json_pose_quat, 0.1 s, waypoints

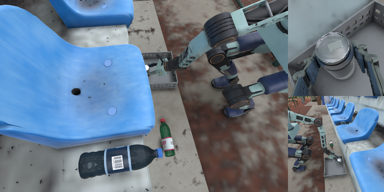R 578 -211 181, 66 -40 -64, -51 -86 0, 64. Camera 712 409 1049, -10 -44 -89, -99 16 3
{"arm": {"position": [0.578, -0.211, 0.181], "rotation": [0.114, 0.872, -0.240, 0.411], "gripper": 0.064}}

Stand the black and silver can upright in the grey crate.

{"arm": {"position": [0.577, -0.210, 0.176], "rotation": [0.111, 0.875, -0.244, 0.403], "gripper": 0.094}}
